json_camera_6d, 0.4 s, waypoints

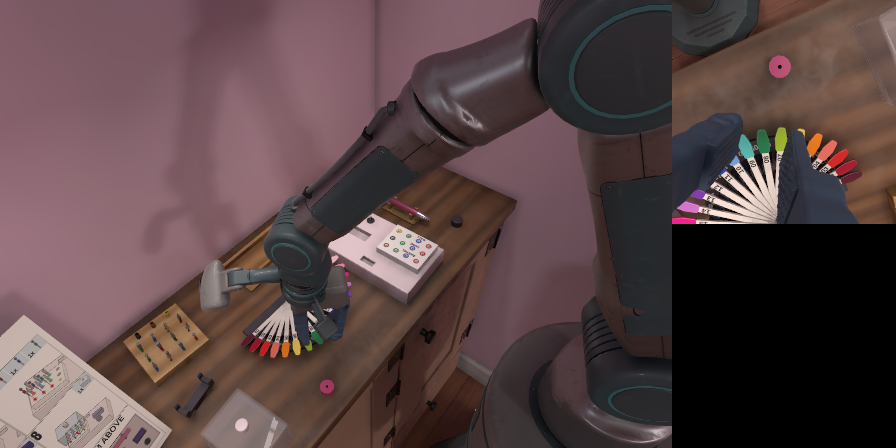R -45 180 739, -1 67 74, -99 11 -11, 33. Camera 768, -6 -68 -73
{"arm": {"position": [-0.045, 0.180, 0.739], "rotation": [0.155, 0.732, -0.663, -0.988, 0.111, -0.109], "gripper": 0.033}}

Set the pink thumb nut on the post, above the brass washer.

{"arm": {"position": [-0.028, 0.264, 0.745], "rotation": [0.511, 0.608, -0.608, -0.859, 0.368, -0.355], "gripper": 0.033}}
